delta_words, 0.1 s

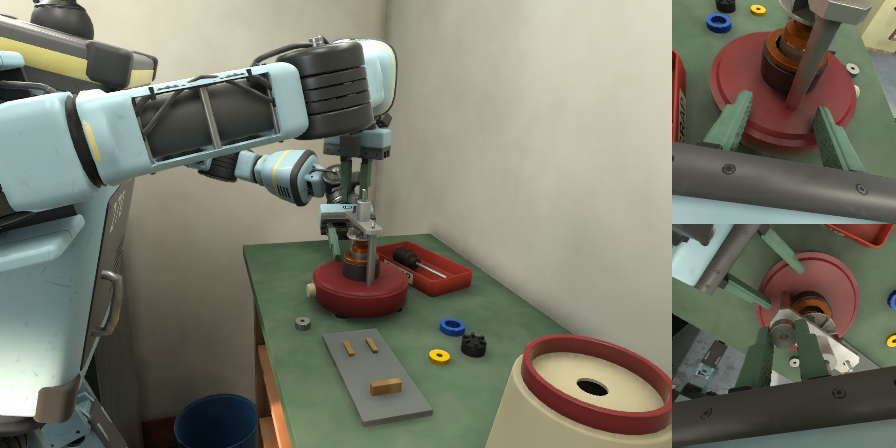R 41 211 850, 0 100 0, 92 0 -40, 22. L 47 333 871, 16 45 -88, -98 0 -18, 59. Base. Camera 399, 1 30 95, 100 -3 0

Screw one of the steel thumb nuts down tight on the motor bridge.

R right 1 down 8 near 1 tipaway 0 close 22 L left 1 down 9 away 1 tipaway 1 B500500500
